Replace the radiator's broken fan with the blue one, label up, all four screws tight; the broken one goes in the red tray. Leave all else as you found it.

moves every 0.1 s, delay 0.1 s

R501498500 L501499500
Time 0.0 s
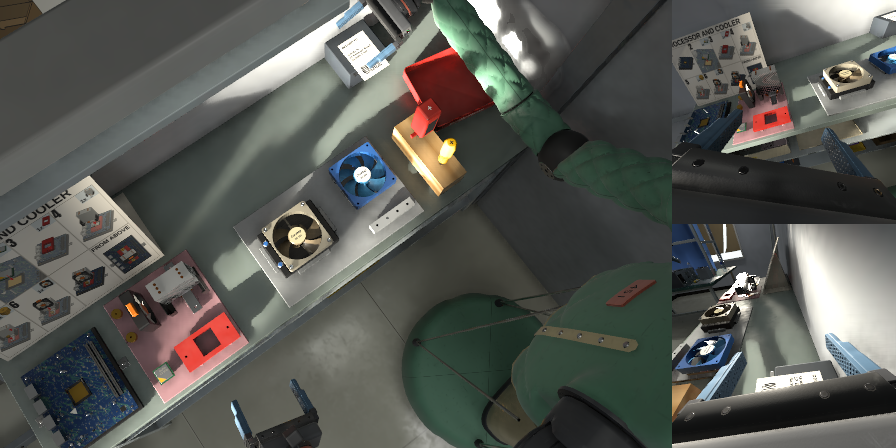C577 R510798426422532447441492581110e633806360 L465782233452548573586542529110e591803132

R501496499 L501496500
R501490499e498490501 L501490500e496493502
R501483500e498481501 L501482499e497484502
R501474500e497475502 L502475499e497478501
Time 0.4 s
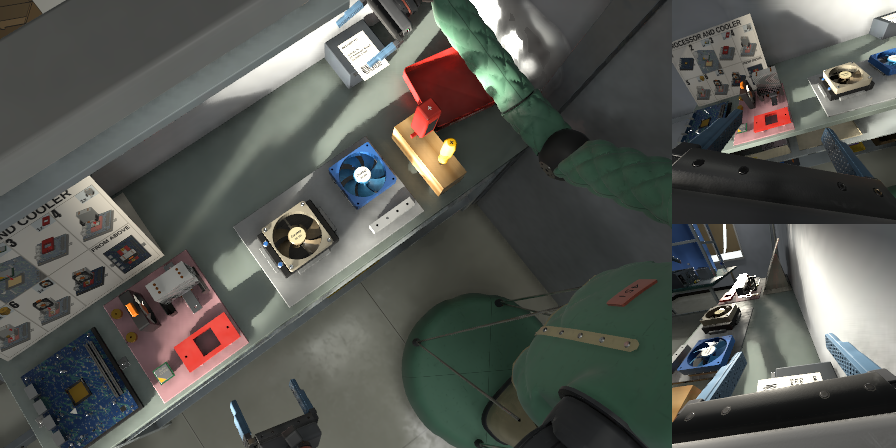C577 R510796426422532447441492581110e633806361 L465779233452548573586542529110e591803132

R502471499e497476503 L502471499e493480501
R501472499e497477503 L501472500e492481501
R501477500e498477502 L501477500e495481502
R501479500e498477501 L501479500e497480502
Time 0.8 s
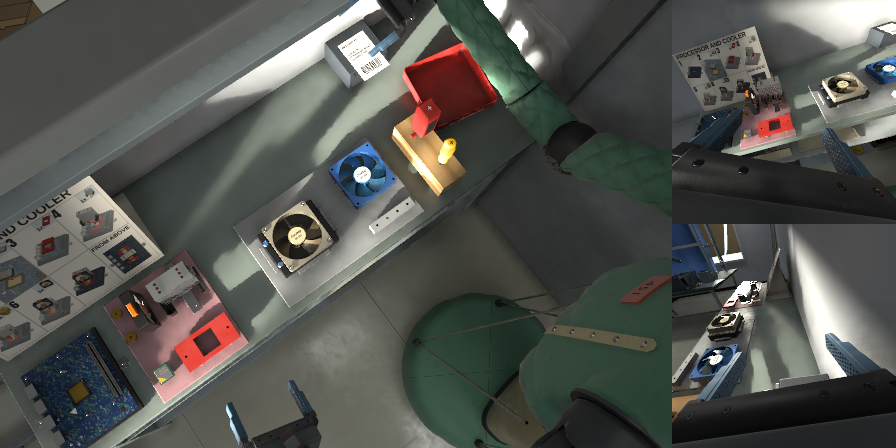C577 R510784425422533447441492581110e632794361 L465767233452548573586542529110e590791132

R501478500e498477501 L501478500e497480502
R501477500e497477501 L501477500e496480502
R501478500e498477501 L501478499e497480502
R502484499e498479500 L502484499e500481502
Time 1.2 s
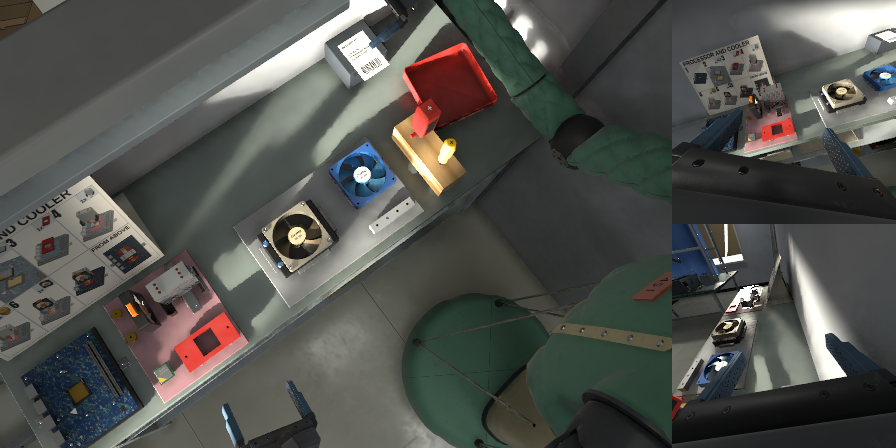C577 R510776426422532447441492581110e632787361 L465760233452548573586542529110e590784132

Re498487500 Le499490502
hold
L501499500
R500497500
